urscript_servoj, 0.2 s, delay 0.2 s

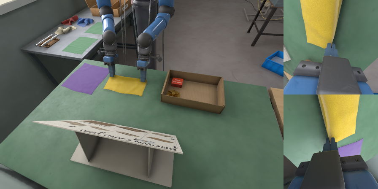R joints -40 0 92 -11 -73 -58, 436 29 21, 37 7 -93, 91 16 37, 5. L joints 1 -19 110 -4 -70 -81, 398 236 20, 36 7 -93, -92 -16 -37, 2. Torso joints 751. Base. Camera 893 550 578, -53 -36 -76, -47 88 -9
servoj([-0.6959, 0.0039, 1.6075, -0.1929, -1.2783, -1.0209]) # right
rq_move(241) # right
servoj([0.0222, -0.3274, 1.9156, -0.0626, -1.2153, -1.4094]) # left
rq_move(248) # left
set_torso([0.751])
set_base([0.000, 0.000, 0.0000])

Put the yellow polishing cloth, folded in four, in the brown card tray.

servoj([-0.7120, -0.0239, 1.6803, -0.1752, -1.3602, -1.0187]) # right
rq_move(135) # right
servoj([0.0193, -0.3645, 1.9830, -0.0529, -1.2764, -1.4093]) # left
rq_move(134) # left
